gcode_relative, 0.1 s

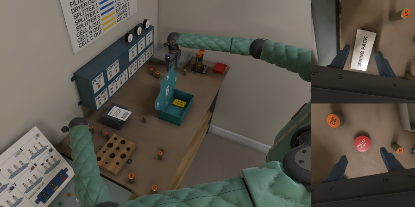R 909 -488 104, 0 0 -100, -11 -99 0, 77. L 941 303 22, 17 0 -98, 1 -100 0, 60. Camera 232 676 1034, 41 -60 -69, -81 -58 1

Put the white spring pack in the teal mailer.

T2 G91 G1 X0.2 Y0.1 Z-1.2 A0.0 B0.0 C0.0 S57.4
